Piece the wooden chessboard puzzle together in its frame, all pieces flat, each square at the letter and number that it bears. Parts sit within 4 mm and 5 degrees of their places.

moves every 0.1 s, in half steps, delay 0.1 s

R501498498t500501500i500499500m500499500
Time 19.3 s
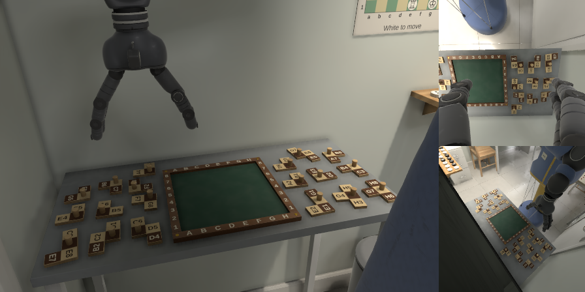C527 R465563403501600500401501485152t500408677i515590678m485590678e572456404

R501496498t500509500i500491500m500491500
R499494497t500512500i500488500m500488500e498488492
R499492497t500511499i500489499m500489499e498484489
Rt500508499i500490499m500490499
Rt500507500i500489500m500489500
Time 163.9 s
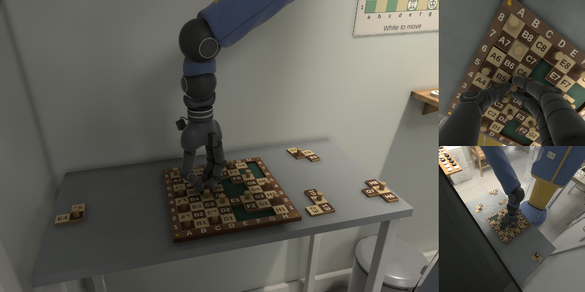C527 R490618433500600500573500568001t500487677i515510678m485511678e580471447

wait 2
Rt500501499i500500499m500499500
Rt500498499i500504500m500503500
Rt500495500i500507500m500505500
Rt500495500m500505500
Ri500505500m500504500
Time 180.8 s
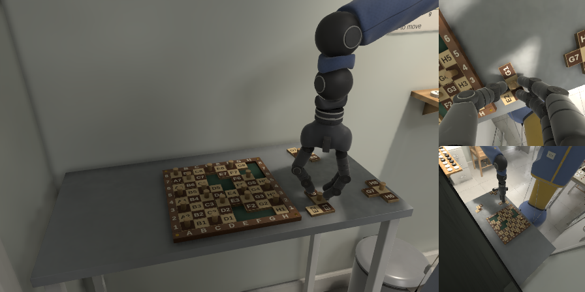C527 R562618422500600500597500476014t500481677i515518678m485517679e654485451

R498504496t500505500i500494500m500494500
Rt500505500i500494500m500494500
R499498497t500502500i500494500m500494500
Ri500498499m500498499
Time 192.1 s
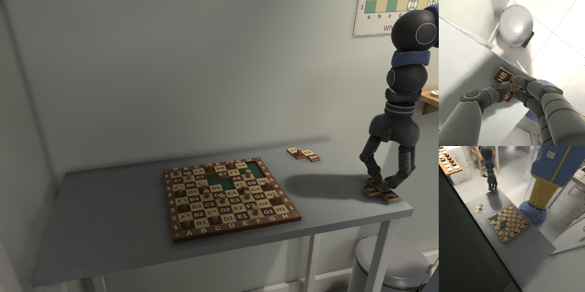C527 R604616432500600500568500427001t500489676i515511678m485514678e707500426

R455456513e463464526
R424470523
R397486533
R383494539
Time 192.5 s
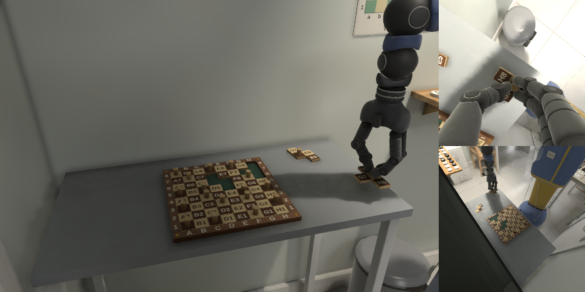C527 R593608436500600501569500427001t500489676i515511678m485514678e691490435

R376496539e376462563
R375494540e375466555
R374494542e379480548
R372496541501500503500e380488541
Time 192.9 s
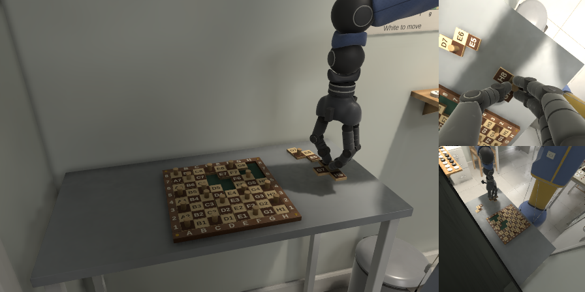C527 R567608445501600500568499427001t500489676i515511678m485514678e663483448

R374498542e384490534
R373498544e383494529
R380498541e388498522
R387500537
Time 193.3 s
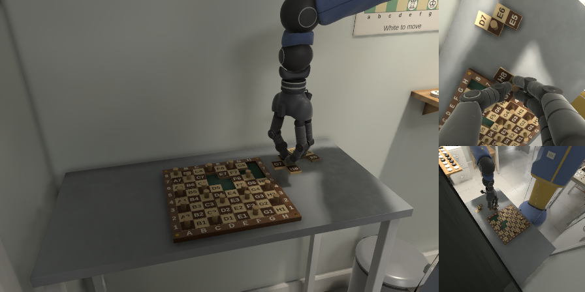C527 R541608454501600500569499427001t500489676i515511678m485514678e636480454

R417510525
R450522516
R480528508
R493522503
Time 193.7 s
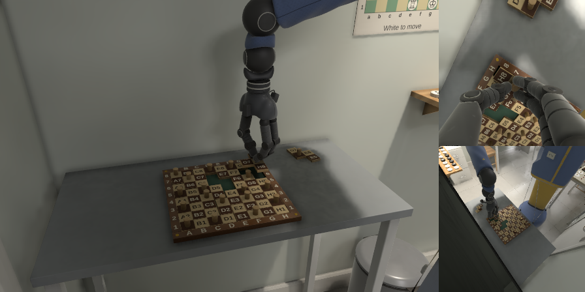C527 R525612459501600500568499427001t500489676i515511678m485514678e624483455

R501512498502498501500
hold
hold
hold
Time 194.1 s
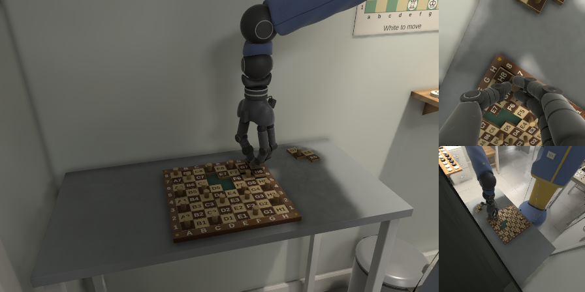C527 R525615459500600500569500428001t500489676i515511678m485514678e624484456

hold
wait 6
R502498497
R502500497500498500500
R501502496
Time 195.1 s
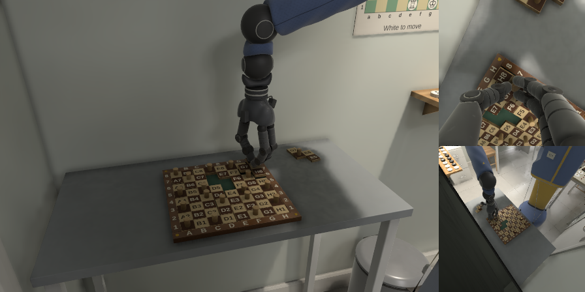C527 R525615459500600500569500428001t500489676i515511678m485514678e624484456

R499504497
R499506497
R498508499
R498506499
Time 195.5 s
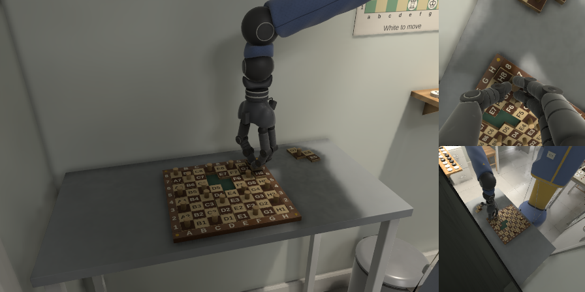C527 R525616459500600500570500428001t500489676i515511678m485514678e624485456

R498504499
R499502497
R499502497
hold
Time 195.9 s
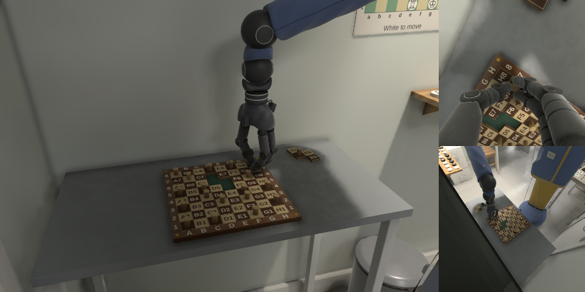C527 R525618459500600500570500428001t500489676i515511678m485514678e623486456

hold
Rt500502500m500498500
Rt500501500i500499500m500499500
Rt500499500i500501500m500501500
Rt500498500i500502500m500502500
Rt500496500i500504500m500504500
Rt500496500i500504500m500504500
Ri500504500
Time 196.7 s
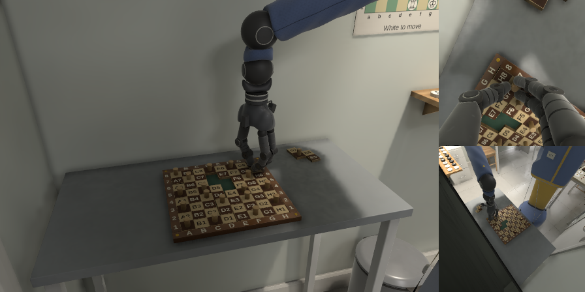C527 R525618459500600500570500428008t500485677i515514678m485517678e623486456

Rt500497500
Rm500499500
Rm500498500
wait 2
R501486498t500492500i500508500m500508500
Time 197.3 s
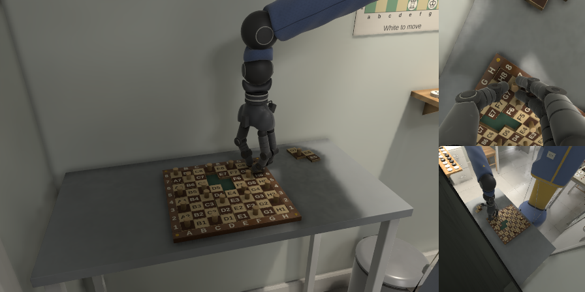C527 R525618459500600500570500428012t500482677i515516678m485517678e623486456

R501476498m500508500e502484497
R504464501e511480495
R513458506e521482495
R537466521500502500500e541490494
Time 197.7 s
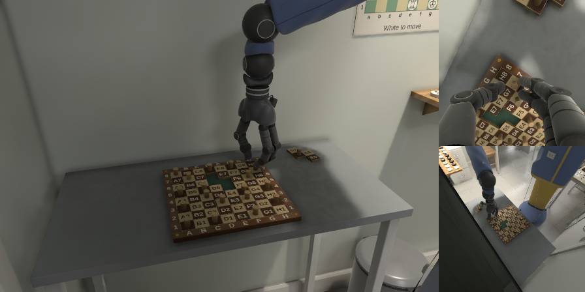C527 R527612460500600500570500428027t500474677i515524678m485524678e626482455

R563478536
R585490549500504500500
R594496555500506500500
R597498557e581506485
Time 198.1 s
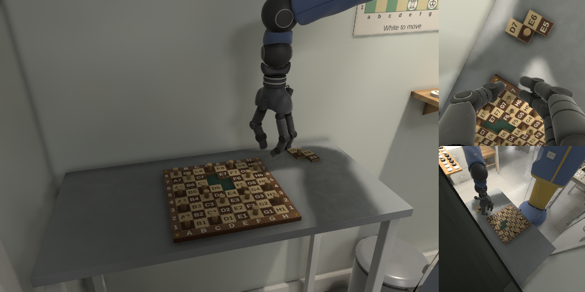C527 R540610468499600500568500427028t500474677i515524678m485525678e637482454

R595498556501504498500
R581500548501504498500
R567508536501504498500
R539510522
